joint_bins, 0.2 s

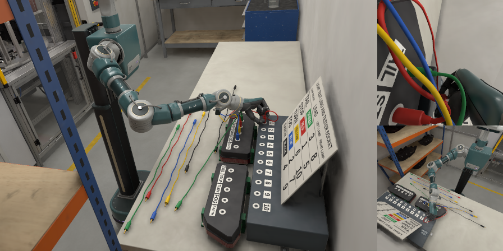R joints 58 38 -65 81 33 -30 -21, 748 -141 96, 72 -28 -63, 46 88 14, 1, tips 15 35 106, 19 56 107, 7 45 63, -10 43 56, -22 42 51. Torso joints 715. Base. Camera 776 -1197 788, -28 79 -55, 96 27 -10

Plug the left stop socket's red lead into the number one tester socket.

129 130 129 131 129 127 128 0 127 115 136 125 141 135 128 126 134 128 126 133 129 126 133 128 128 128 128
